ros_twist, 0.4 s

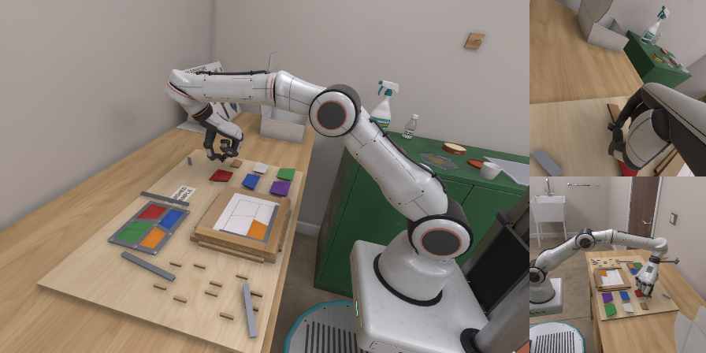R 672 -236 45, 1 0 -100, -73 -69 -1, 0, tips 24 55 154, 26 78 156, 9 63 91, -14 60 81, -31 59 74. Base. Camera 391 541 484, 13 -85 -51, -97 -22 12

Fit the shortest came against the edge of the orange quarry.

twist: {linear: {x: -0.139, y: 0.168, z: 0.021}, angular: {x: 0.02, y: -0.02, z: 0.31}}
gripper: {position: 0.000}
thumb: {thumb_x: 0.000, thumb_y: 0.000, thumb_z: 0.000}
index: {index_x: 0.000, index_y: 0.000, index_z: 0.000}
middle: {middle_x: 0.000, middle_y: 0.000, middle_z: 0.000}
ring: {ring_x: 0.000, ring_y: 0.000, ring_z: 0.000}
little: {little_x: 0.000, little_y: 0.000, little_z: 0.000}
cmd_vel: {linear: {x: 0.000, y: 0.000}, angular: {z: 0.000}}
